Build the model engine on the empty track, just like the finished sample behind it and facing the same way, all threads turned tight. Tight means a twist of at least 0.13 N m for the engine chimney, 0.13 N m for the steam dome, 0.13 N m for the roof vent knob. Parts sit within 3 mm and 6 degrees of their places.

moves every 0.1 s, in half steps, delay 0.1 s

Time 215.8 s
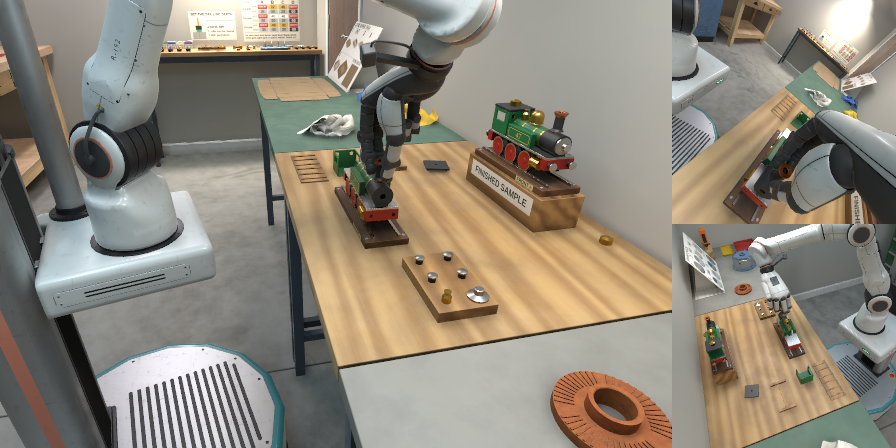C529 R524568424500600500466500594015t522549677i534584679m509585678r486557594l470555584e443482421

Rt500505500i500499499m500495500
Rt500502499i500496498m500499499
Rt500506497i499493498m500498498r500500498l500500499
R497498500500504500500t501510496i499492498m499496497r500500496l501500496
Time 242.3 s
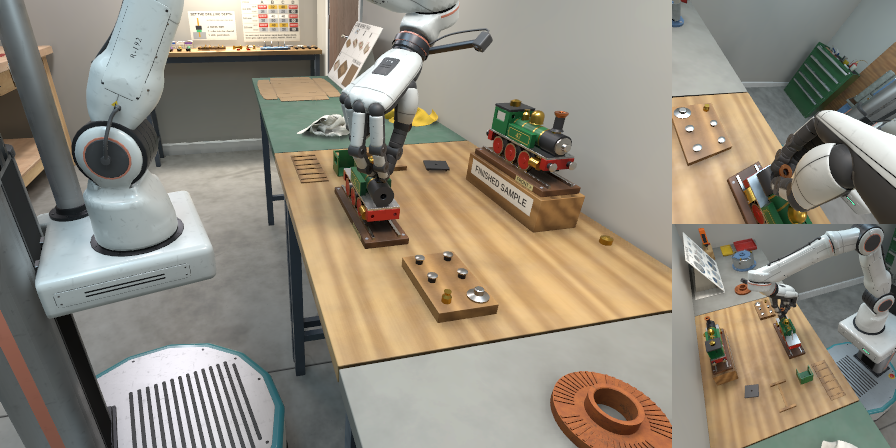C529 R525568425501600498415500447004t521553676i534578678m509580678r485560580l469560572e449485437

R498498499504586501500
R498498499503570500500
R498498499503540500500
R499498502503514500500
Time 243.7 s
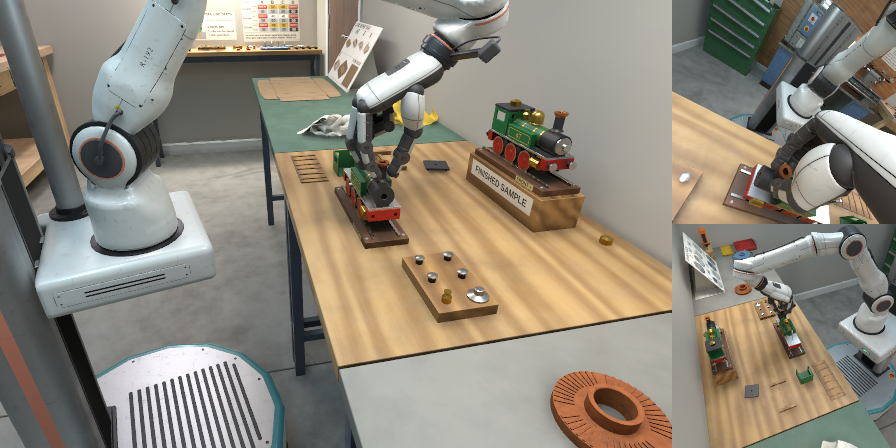C529 R525568425501600500400501496012t521550676i534582679m508583678r486560580l469560573e456489432

Rt500493500i500510499r500498508l500498505
Ri500504499m500504500r500498506l502497508
hold
Ri500499500r500500503l501498504
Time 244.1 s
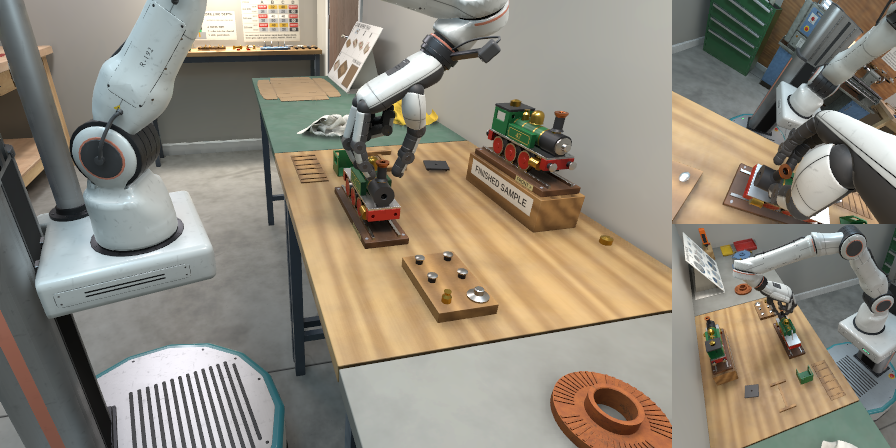C529 R525568425501600500400501496028t521542676i534592678m509591678r486558587l469556580e456489432

R498498499500496500500r500500503l500500502
R497498500500472500500r500500503l500500502
R497498500500444500500r500500503
R497496503500420500500r500500503
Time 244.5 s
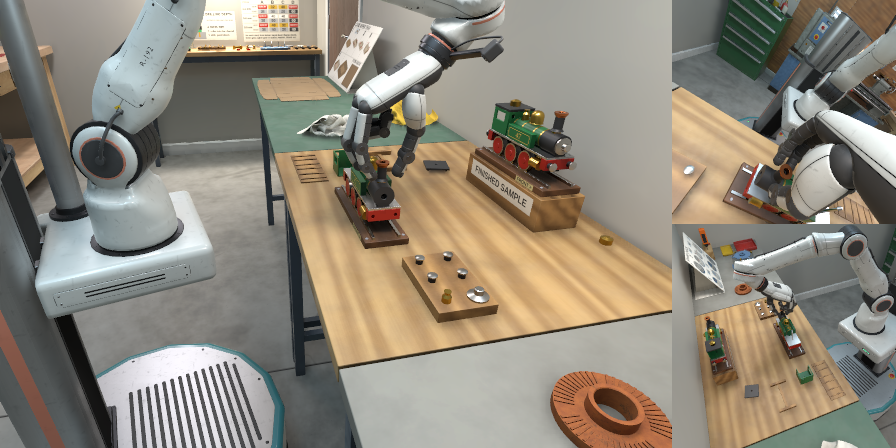C529 R525568425501600500403501474028t521542676i534592678m509591678r486557591l469556584e454488434

R497496503500404500500
R495496503498400499500
R495496503498398499500r500500501
R496496502498396499500
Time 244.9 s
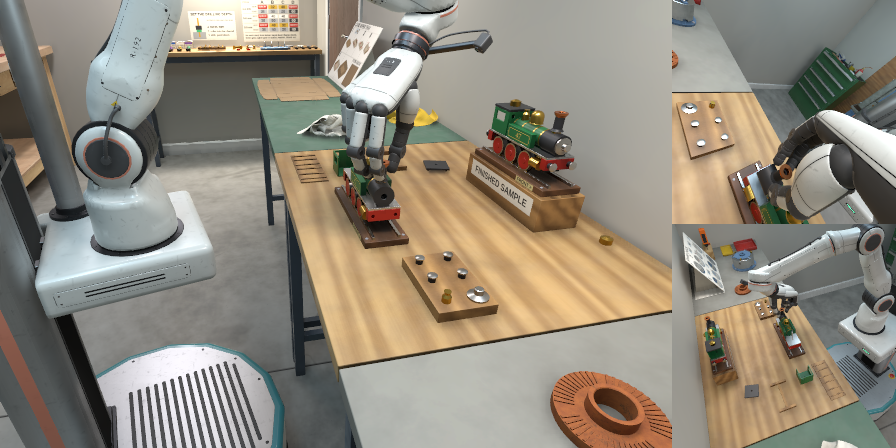C529 R525568425500600501439501421028t521542676i534592678m509591678r486557593l469556584e444482437

R494496501498396499500
R494496501500396497500
R494498501500400497500
R496498499500402497500
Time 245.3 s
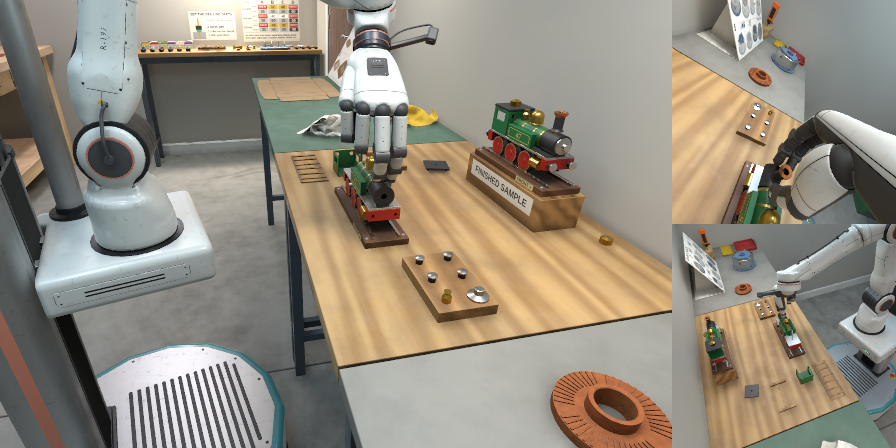C529 R524568426500600500513500401028t521542676i534592678m509591678r486557594l469556584e422475436

R496498499501408498500
R494496498501412498500
R494496498501418496500
R496498499501432496500
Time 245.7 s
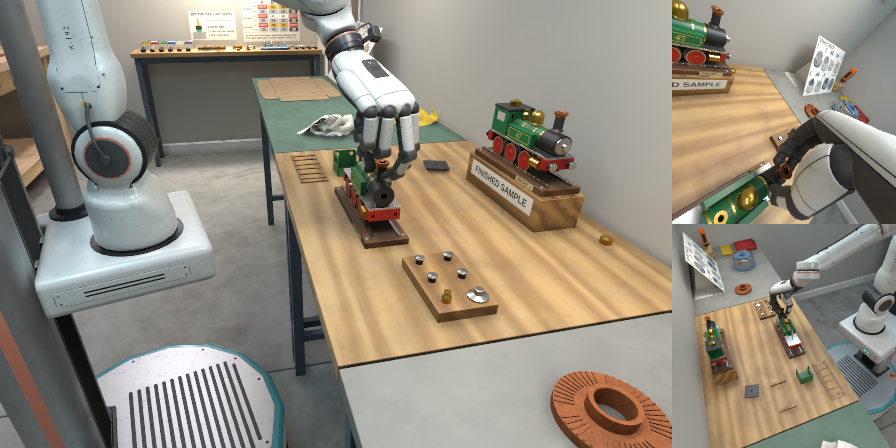C529 R524568426499600500578501438028t521542676i534591678m509591678r486557594l470556584e397474431

R497498497503444497500
R500498497501452498500
R500496497501460498500
R500498497501464498500
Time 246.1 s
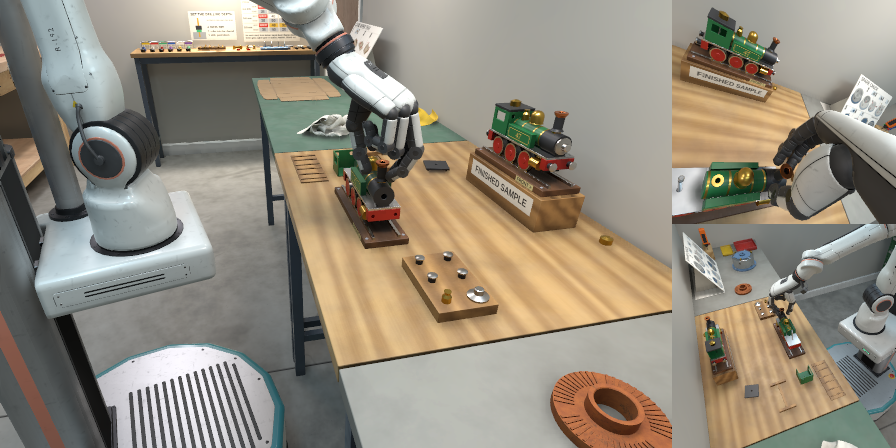C529 R523568426499600499596501472028t521542676i534591678m509591678r486557594l470556584e392475432

R500498497503466497500
R500498497503468497500
R498498499501470498500
R498500499500470500500
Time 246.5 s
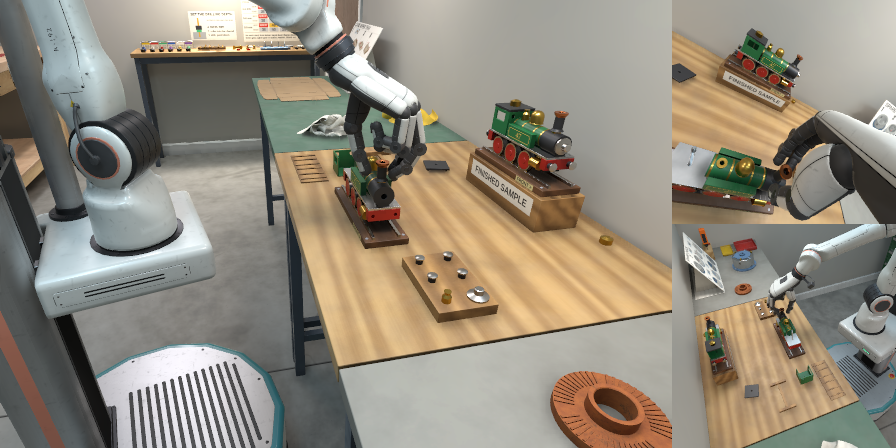C529 R523568425500600499600500494028t521542676i534592678m509591678r486557594l470556584e392475433

R500500497502468501500
R500498497503466500500
R501498498501464498500
R500500500501460498500
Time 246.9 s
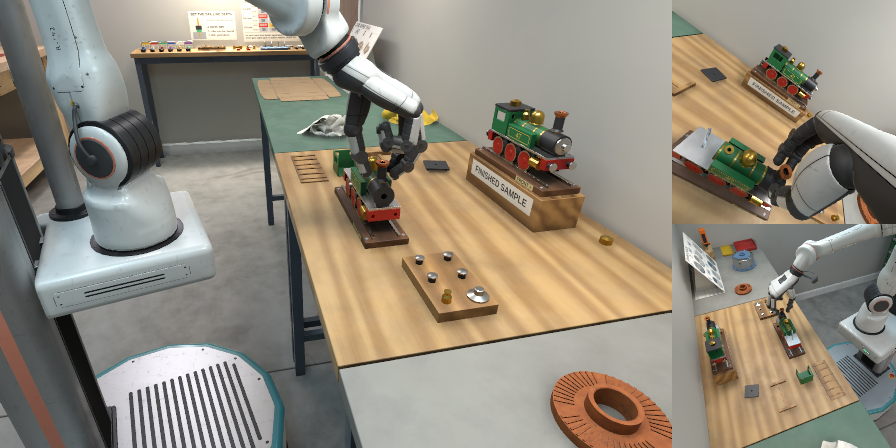C529 R523568425500600499597500523028t521542676i534592678m509591678r486557594l470556584e396474434

R500500497502456501500
R500500497502452501500
R500500497502446501500
R500502497502440501500
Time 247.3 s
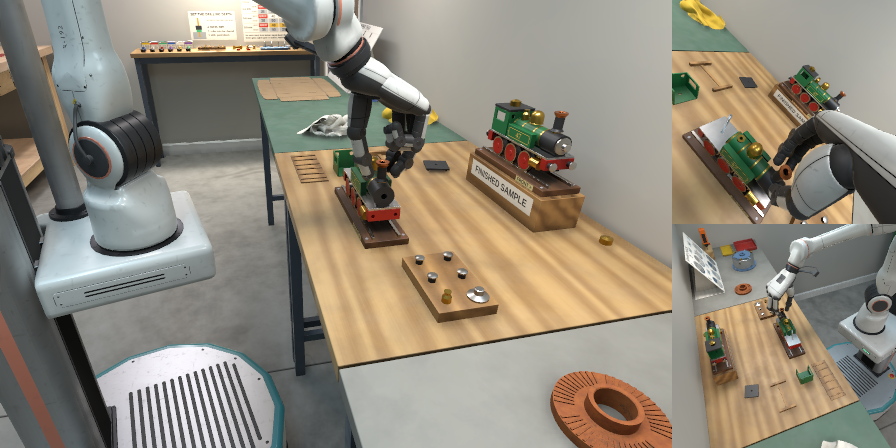C529 R523568425501600499583500556028t521542676i534592678m509591678r486557594l470556584e405474432

R500502497502434501500
R501502498502430501500
R501500498500428503500
R500502497500434503500
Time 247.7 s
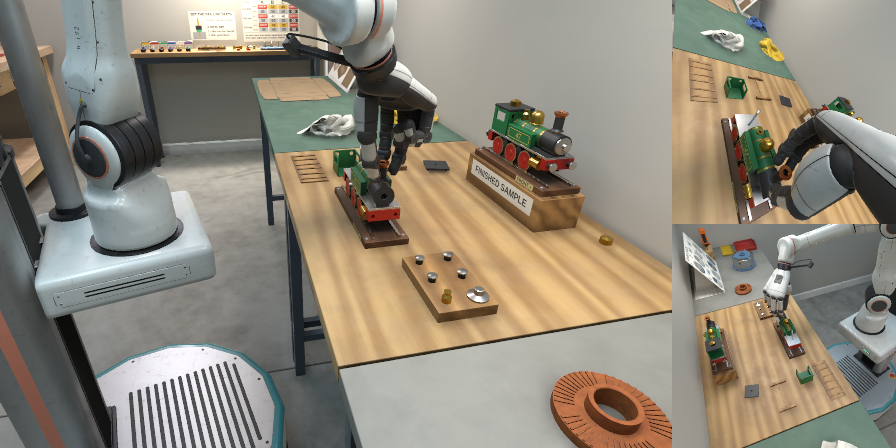C529 R524568425502600499549500587028t521542676i534591678m509591678r486557594l470556584e416474428

R498502499500446503500
R498500499500468503500
R500500500
hold
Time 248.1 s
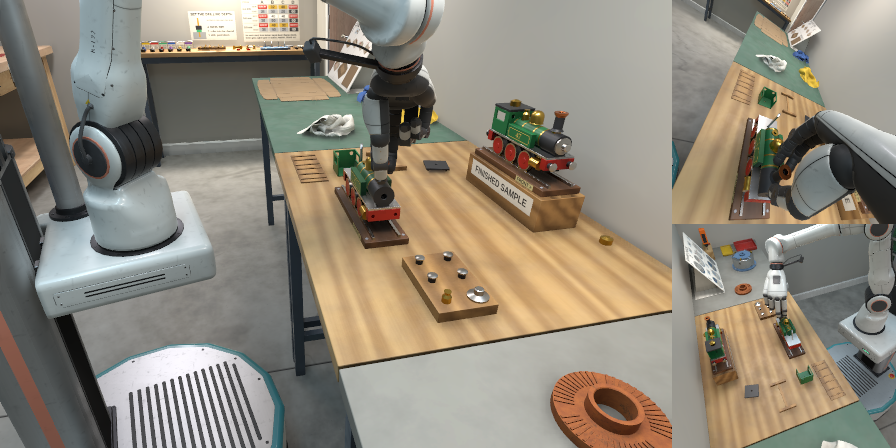C529 R524568424502600499519500598028t521542676i534591678m509591678r486557594l470556584e428477424

hold
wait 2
Rt500505500i500496500m500495500
R497498500
Ri500495500m500495500
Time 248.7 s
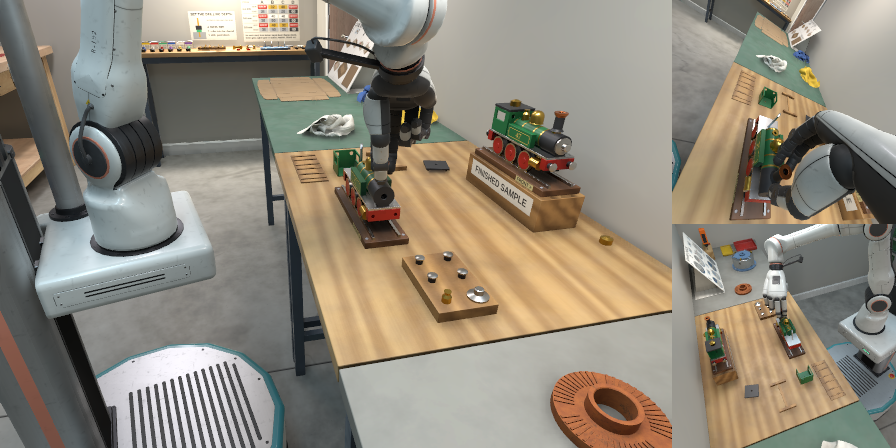C529 R524568424501600499519500598026t521543677i534591678m509590678r486557594l470556584e429477424

Rt500504500i500495500m500495500
Rt500504500i500495500m500495500
Rt500504500i499495500m500495500
Rt500504500i499495500m500498500
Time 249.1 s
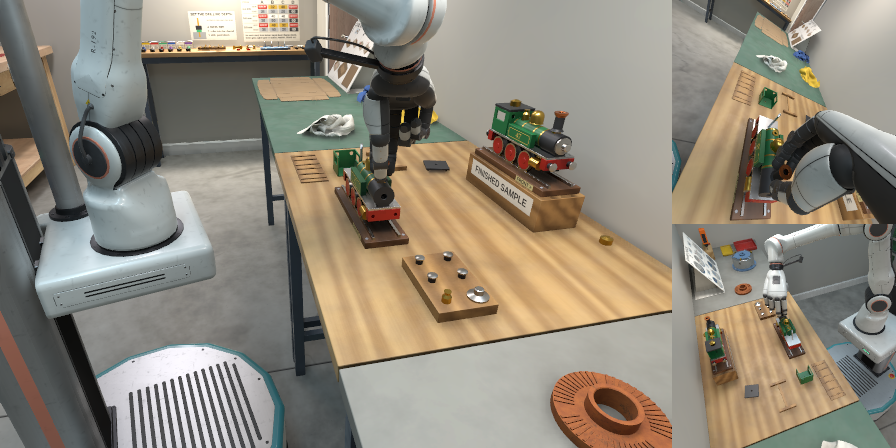C529 R524568424501600499519500598013t521549677i534584678m509583678r486557594l470556584e429477424

Rt500504500i500495500m500500499
Rt500503499i500498499m500497498
R498500499500502500500t501510497i499496498m500493497r500500497l501500498
R497500500500518500500t501514495i498494497m500491496r500500496l501501496
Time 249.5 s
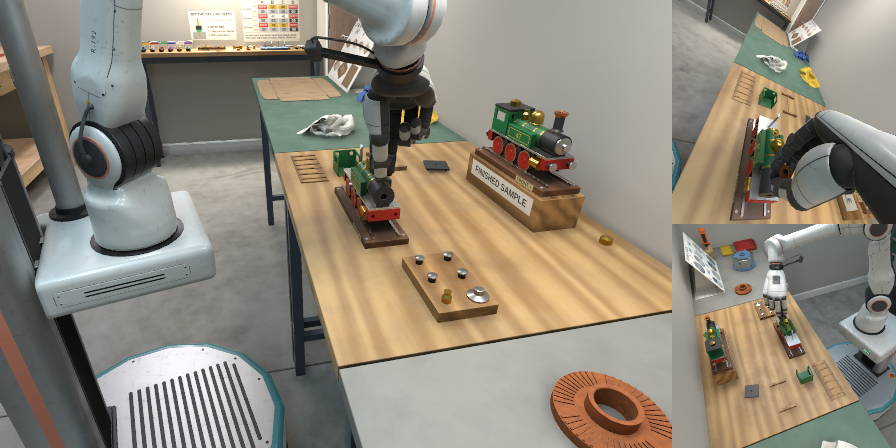C529 R524568424501600499519500598008t521552677i534580678m509582678r486557594l470556584e429477424

R497498500500534500500m500492497r500500496
R497498500500548500500t502514495i499493498m500491497r500500496l501501496
R497498500500556500500t502516495m499490496r500500496l501501497
R496498502500558497500t503518494i498492497m499489495r500501496l500501497
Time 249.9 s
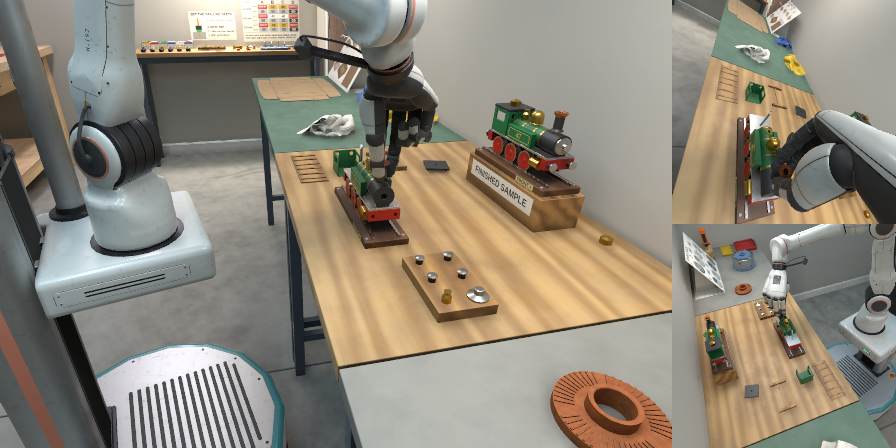C529 R524568424499600500541501591006t521553676i534579677m509581678r486557589l470557580e422475426

R496498502500556497500t503519493m499488495r500501496l500500497
R497498503498546499500i498491497r500501496l500501497
R499498502498534499500r499501496l500501497
R499498502500520497500
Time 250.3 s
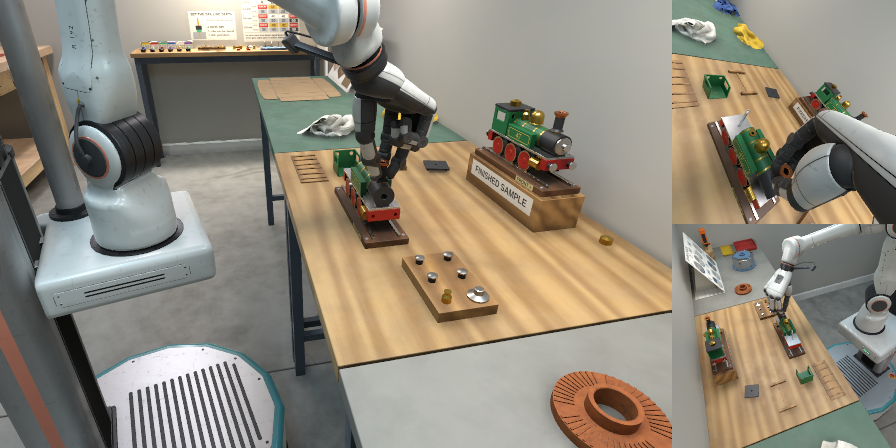C529 R523568425499600500573500568005t521554676i534579677m508581678r486558584l470558575e410474430

Rr499501497l500501498
Rt503513496i498495498m500492497r500502498l500501498
Rt503514496
Rt503512496i498496498m500493497
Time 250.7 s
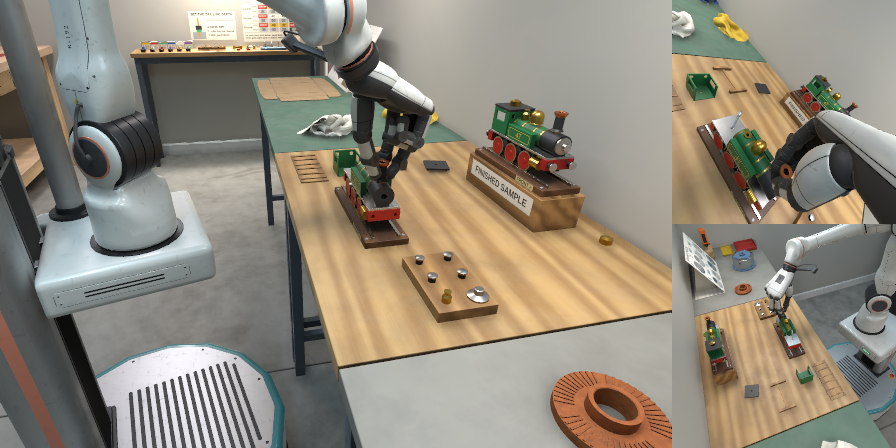C529 R523568425501600500579500561005t520553676i534578677m509580678r486559580l469560573e407474431

Rt501504499i500498500m500497499r500499500l500500501
Rt500500499i501500500m499500500
Rt500499500i500501500m500501500
Rt500499500i500502500m500502500
R498498499t500498500i500502500m500503500
Rt501495500i500507500m500506500r500499502l501499501
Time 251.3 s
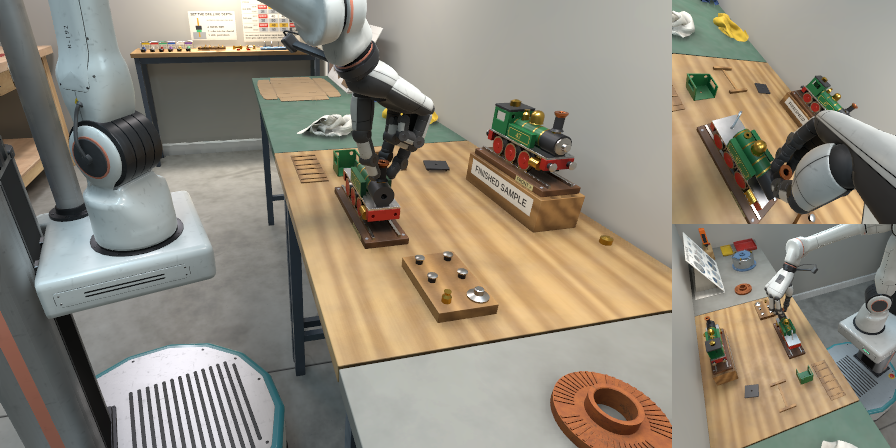C529 R524568425501600500579500561009t520551676i534580678m508582679r486559580l468560573e407474431

Rt501492500i500512500m500509499l501498505
Ri499509500m500506499r500499508l501497508
Rl500499505
Rr500499504l500500502
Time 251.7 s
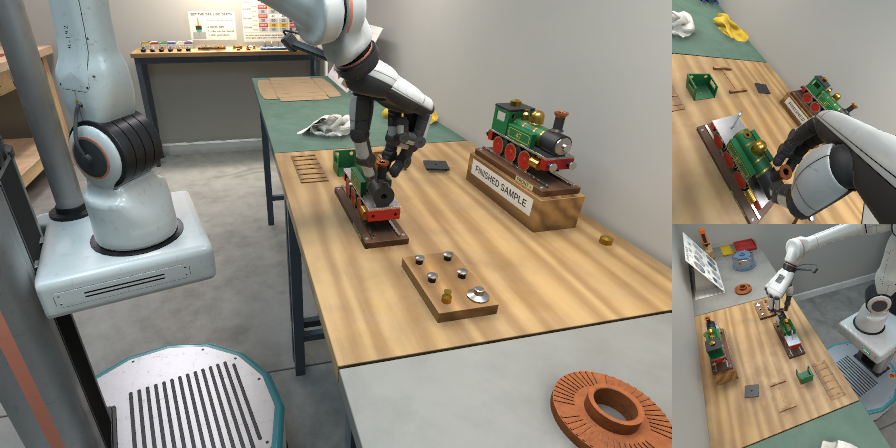C529 R523568425501600500579500561026t521543676i534591678m508591678r486558584l469557578e407474431

R499502502r500500503l501500502
R499504502m501500500r500500503l501500502
Rr500500503l500500502
Rr500500503l500499502
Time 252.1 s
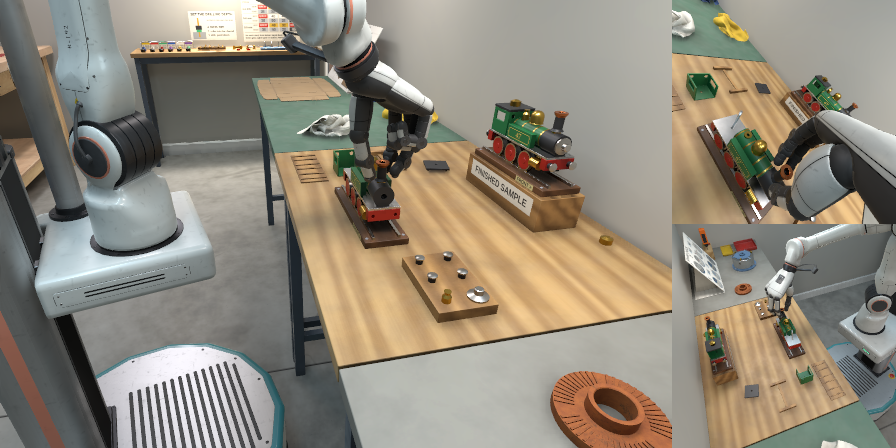C529 R523568425501600500579500561027t521542676i533592678m509591678r486557590l469557582e407474431

Rr500500503
hold
Rl501499501
hold
R498498499499500502500t500501500i500498500m500498500
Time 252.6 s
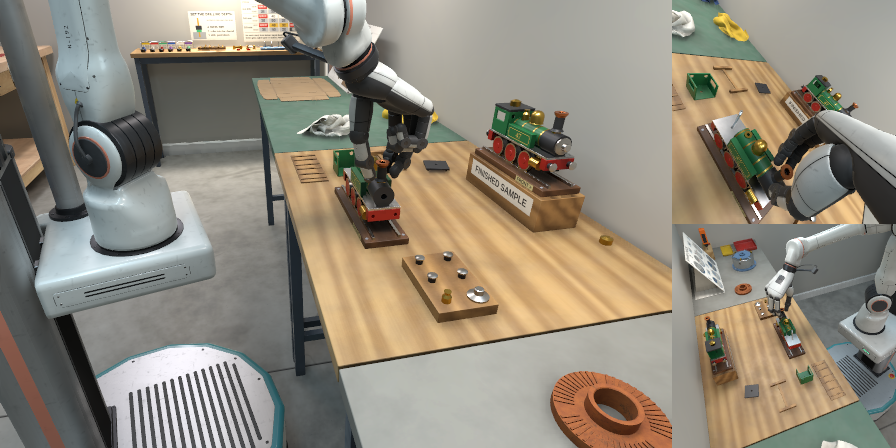C529 R523568425501600500579500561027t521542676i533592678m509591678r486557594l470555584e407474431

Rt500503500i500496500m500496500
Ri500496500m500496500
Rt500503500i500496500m500496500
Ri500496500m500496500
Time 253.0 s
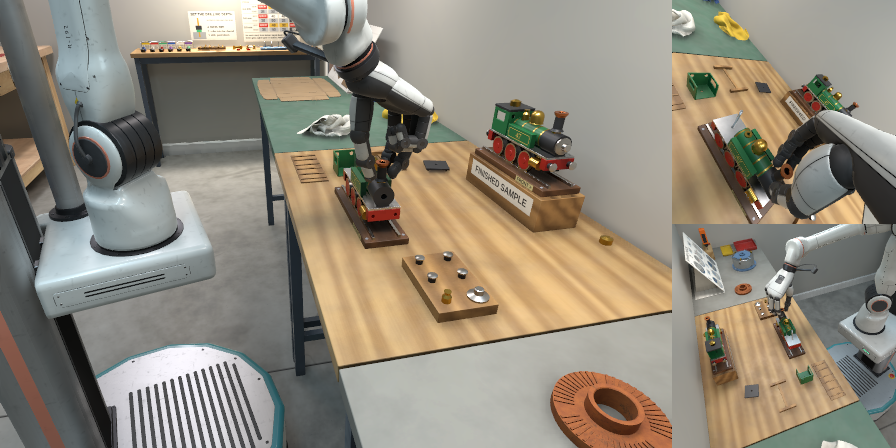C529 R523568425500600499579500561021t521545676i533588678m509587678r486557594l470555584e407474431

Rt500502500i500496500m500496500
Rt500503500i500495500m500499500
Rt500503501i500495500m500501500
Rt500503501i500495500
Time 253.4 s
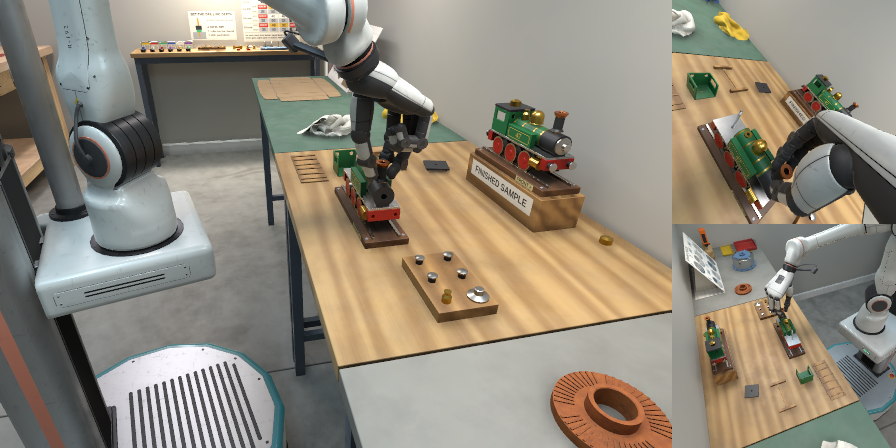C529 R523568425500600499579500561013t521548676i534582678m509585678r486557594l470555584e407474431

Rt500504500i500501500
R500500500500502500500t500506500i500501500
R500500500500510500500t500505500
R500498500500518500500t500501500i500498500m500499500
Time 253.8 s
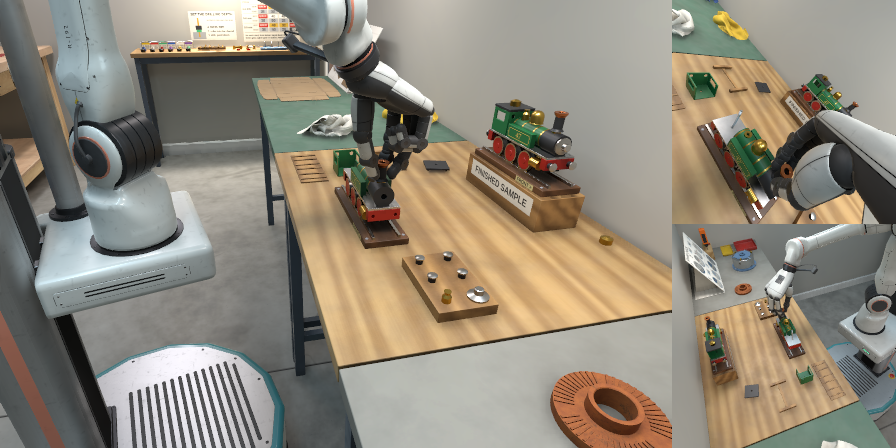C529 R523568425500600499581501558010t521552677i534582678m509586678r486557594l470555584e406474432

R499500502500524500500t501510496i499493498m499495498r500500498l500501499
R499500502498528499500t502520492i498489496m499490496r500500496l501500496
R499498502498528499500t503527489i497487495m499488495r500500496l501501496
R499498502500528497500t504525490r500500496l501501496
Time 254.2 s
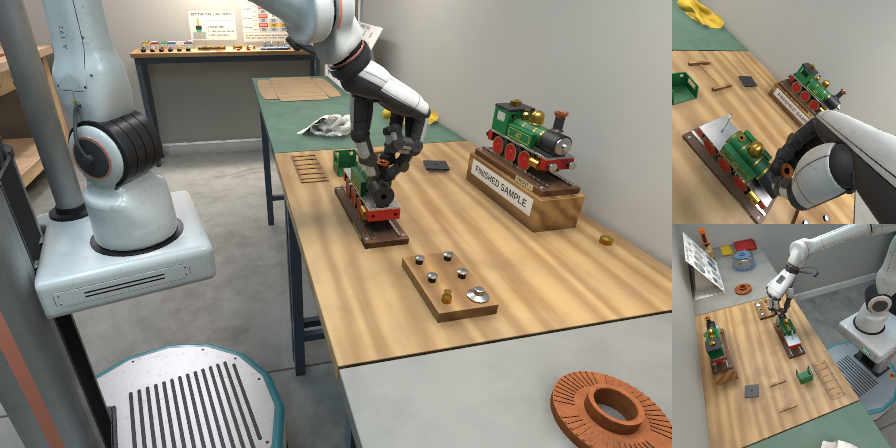C529 R523569425500600499591501542005t520555676i534579678m509583677r486557590l470556581e401474433

R500498500500526500500t504525490i497488495r500500496l501501496
R500500500500524500500r499500496
R502500501498522499500m500488495r499501496l500501497
R500500500499522502500t506525491r500501496l500501497
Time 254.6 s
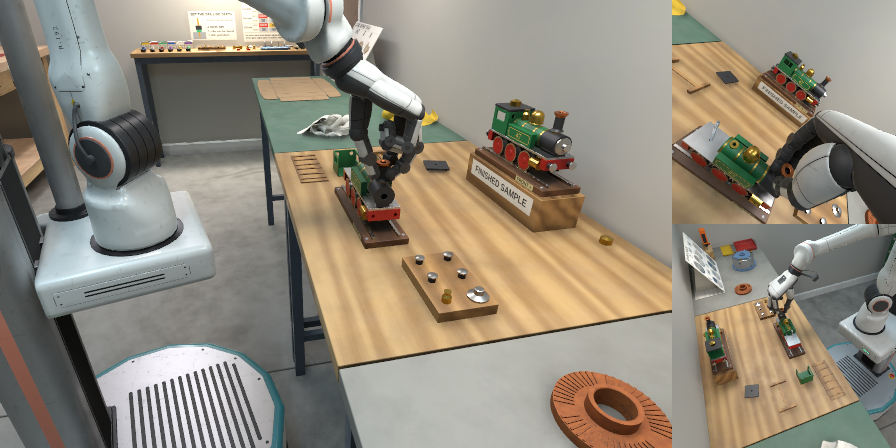C529 R523569425500600500597500526004t519555676i534578677m509583677r486557586l470557577e397474434

R500500500499522502500
R500500500500520500500r500501497l500501497
R498500499500518500500
R500500500499518502500t507525490r499502498
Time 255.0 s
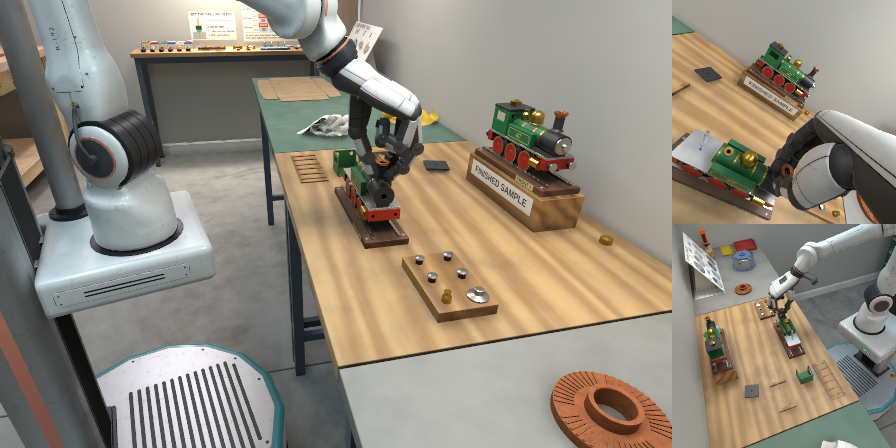C529 R523569425501600500600499508004t519555676i534578677m509584677r486558581l469559573e393475434

R500500500499518502500
R500500500500518500500
R500500500500516500500t508525490m499487494r500502498l500501499
R501500498502512501500
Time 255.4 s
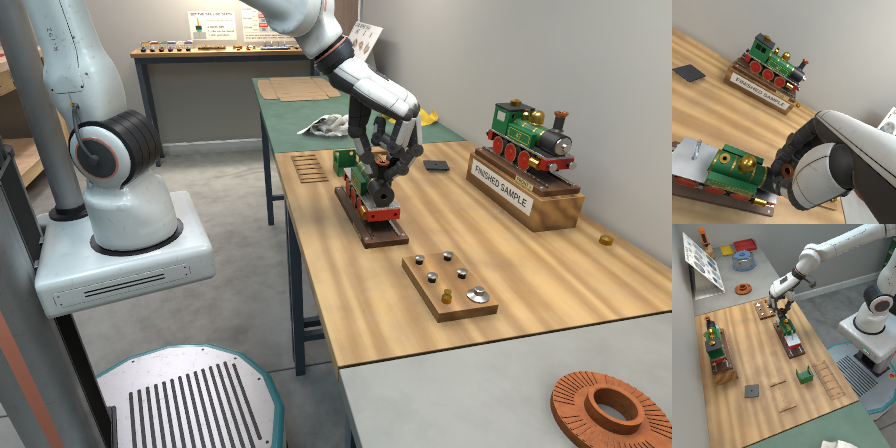C529 R523569425501600500600499497004t518555676i534578677m509584677r486560580l469559573e392475434

R501500498
R501500498499502502500
Rt510525490
hold
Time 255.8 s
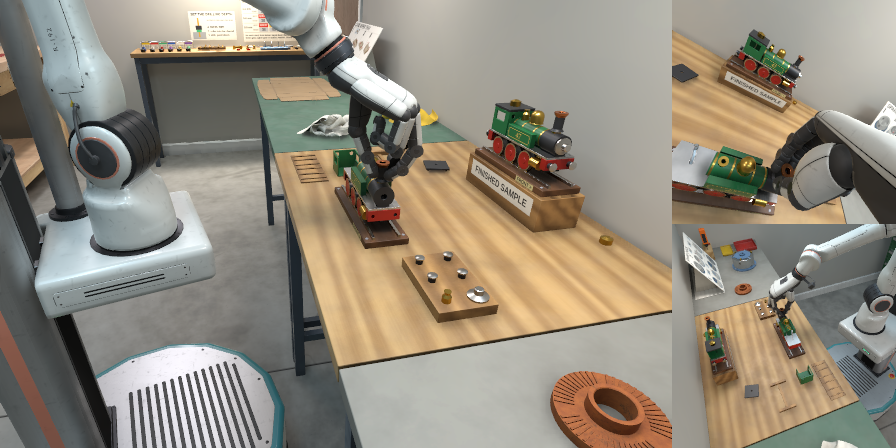C529 R523569425501600499600499493004t518555676i534578677m509584677r486561579l469560572e392475433

hold
hold
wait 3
R498500499502506501500
R498500499502510501500
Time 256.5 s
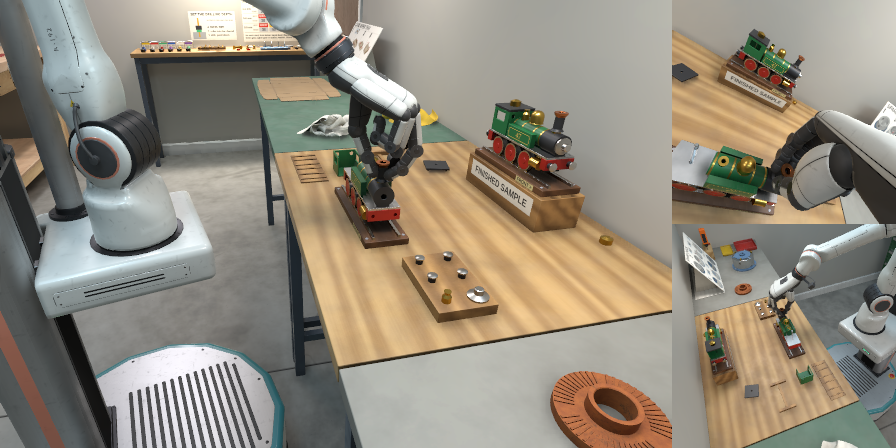C529 R523569425500600499600499493004t520555676i534578677m509584677r486561579l469560572e392475433

R500502500500514500500
R500502500500518500500
R500502500500518503500
R500502500500518503500
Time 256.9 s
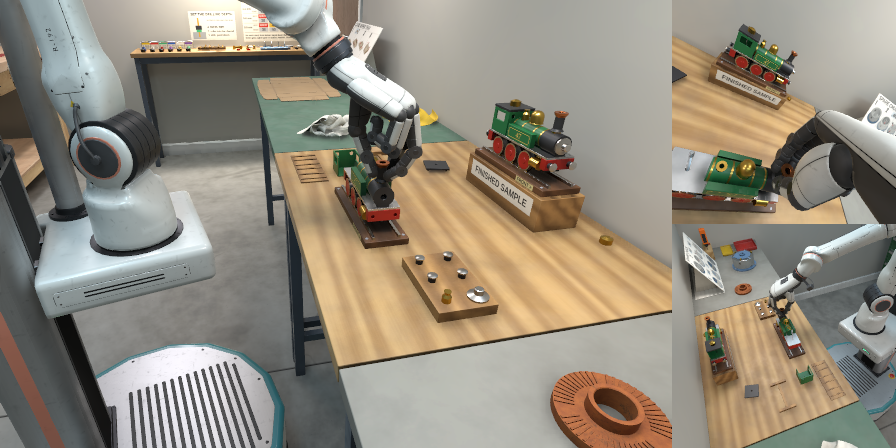C529 R523569425501600500598499481004t520555676i534578677m509584677r486561579l469560572e391475433

R500502500500516500500
R498502499500514500500
Rt507524491i498491497m499485494
hold
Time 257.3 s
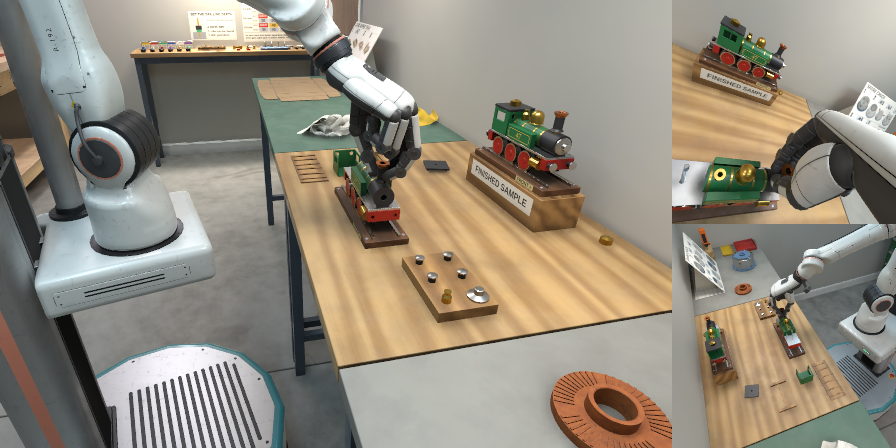C529 R523569425501600500596499471003t524556675i533577677m509584677r486561579l469560572e391475432

R498500499
Rt503523491m499485493
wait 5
R500500500502506501500t501522491
R500500500502510501500
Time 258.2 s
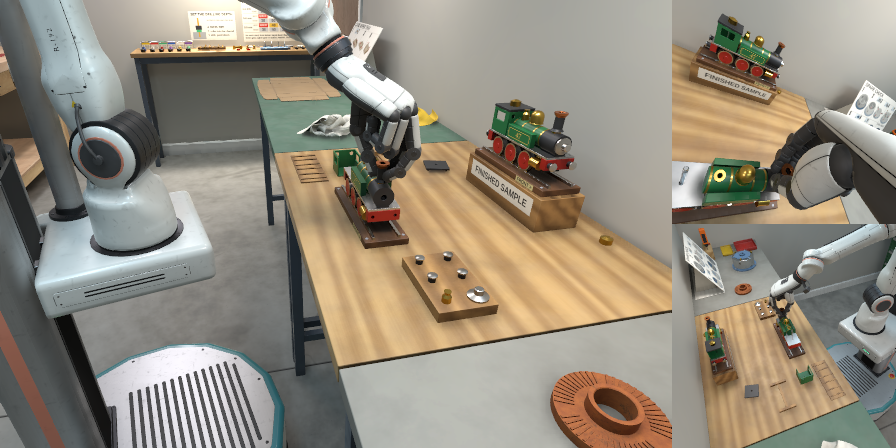C529 R523569425501600500596499471003t524556676i534577677m509584677r486561579l469560572e391475432

R498502499500514500500
R498502499499518502500
R500500500500516503500
R500500500502514501500
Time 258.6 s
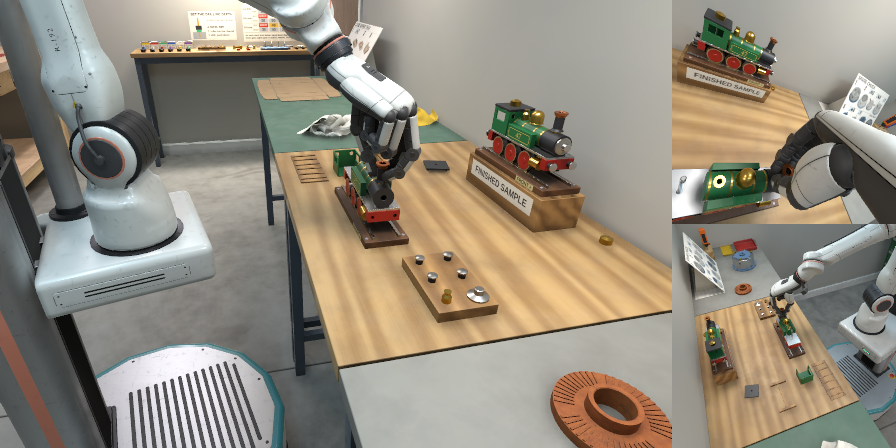C529 R523569425501600500592499461003t523556675i533576677m509585677r486561579l469560572e392475431

R498500499500508500500i498494497m499483492
hold
hold
hold
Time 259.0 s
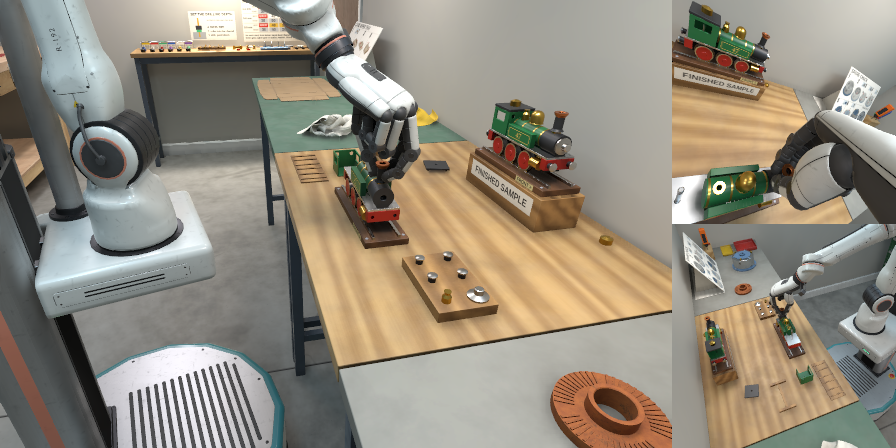C529 R524569426500600500590499456003t522556676i533575676m510585677r486561579l469560572e393475431

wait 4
Rt501518494i499496499m499486494
Rt500507498i500498500m499495498
Rt500499500i500501500m500501500
hold
Rt500498500i500502500m500501500
Rt500498500i500502500m500502500
Rt500494500i500507500m500505500r500499501l500499501
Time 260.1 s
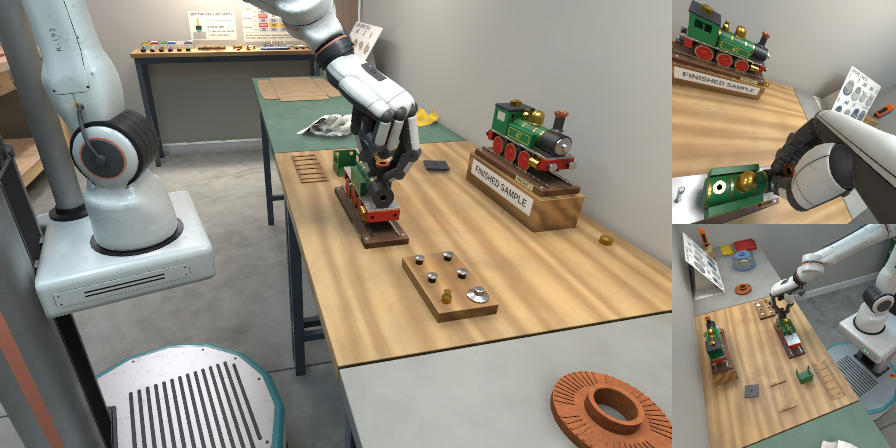C529 R523569426500600500590500456009t522553676i534579677m509588678r486561579l469560572e393475431

Rt500490500i500512500m500507500r500498506l501498505
Rt500491500i500513500m500504500r500498505l502496506
Rt500494501i500508501m500499500r500498509l500499506
Ri500501501l500499503
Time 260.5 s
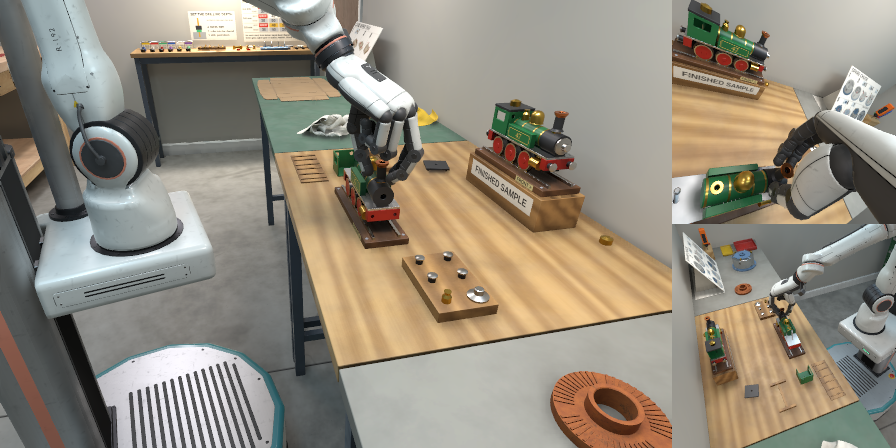C529 R523569425500600500590500456028t522543676i534592677m509594678r486559585l470556577e393475431

R500498500500490500500r499500505l500500502
R500498500500480500500r500500503l501500502
R498496499500472500500r500500503l501500502
R498496499500468500500l500500502
